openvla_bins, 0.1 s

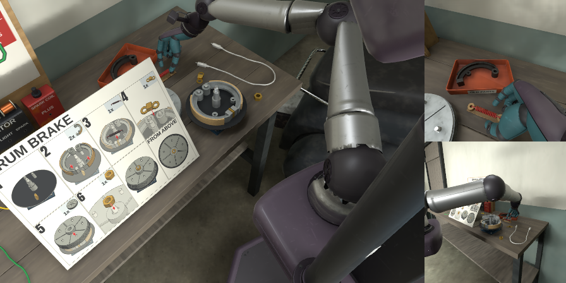R -142 -236 1132, -20 86 47, -72 -45 53, 18, tips 15 24 124, 15 70 126, 7 44 74, -10 41 66, -22 39 60. Base. Camera 843, 0 -57 -82

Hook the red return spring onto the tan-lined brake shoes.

128 130 132 130 127 129 36 128 132 128 127 123 128 128 128 128 128 128 128 128 128 128 128 128 128
